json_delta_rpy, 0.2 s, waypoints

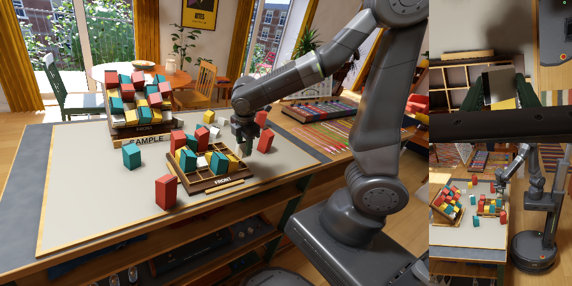R 407 170 122, 0 -23 -97, -100 -1 0, 43. Base. Camera -74 625 515, 71 -48 -51, -48 -87 14

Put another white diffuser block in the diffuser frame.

{"arm": {"position": {"x": -0.1, "y": 0.1, "z": -3.0}, "rotation": {"roll": 1.3, "pitch": 0.1, "yaw": 0.1}, "grip": 0.30}, "base": {"forward": 0.0, "left": -0.1, "turn_left": 0.0}}
